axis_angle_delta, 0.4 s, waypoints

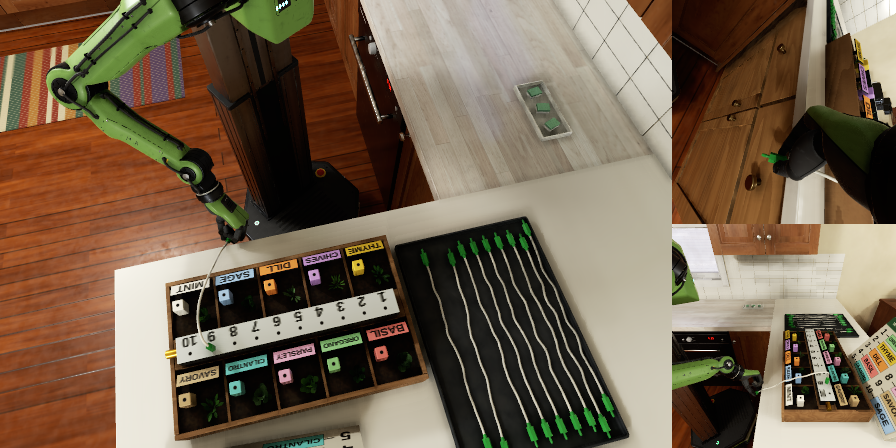R 237 -366 898, 9 -49 -87, 84 51 -19, 3, tips 15 33 125, 16 58 127, 6 43 75, -10 41 66. Base. Camera 778 -454 1934, -33 28 -90, 68 74 -2

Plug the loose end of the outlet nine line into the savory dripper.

position: -0.7 -0.1 2.0; rotation: -0.35 0.90 -0.24 3.1; gripper: 0.0; thumb: 0.2 1.9 -0.7; index: 0.3 -1.8 -0.8; middle: 0.0 0.0 -0.4; ring: 0.0 0.0 -0.3
base: 0.0 0.0 0.0
